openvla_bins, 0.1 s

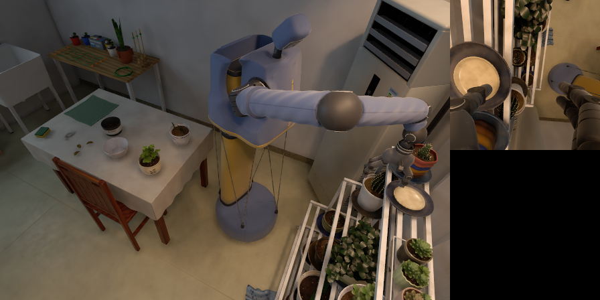R 716 124 1168, 0 70 71, -90 -31 31, 129, tips 0 -76 177, 15 75 178, -15 75 178. Base. Camera 2140, 2 -69 -72

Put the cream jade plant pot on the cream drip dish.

122 125 129 128 128 128 216 128 128 128 128 128 128 128 128 128 128 128 128
